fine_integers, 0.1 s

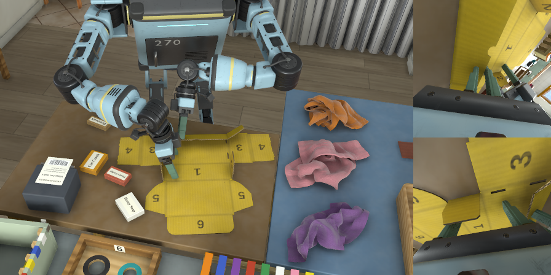R 576 -63 17, 2 26 -97, -100 7 0, 88. L 482 -34 46, 61 -17 -78, 79 6 61, 17. Camera 1501 -100 1033, -71 10 -70, 12 99 2
57598,-6343,1705,-20065,21477,2613,8847,48197,-3415,4562,17766,17736,4338,1683

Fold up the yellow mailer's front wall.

57409,-6237,785,-20069,21540,2671,8978,48436,-3439,2546,17839,17931,4264,1985
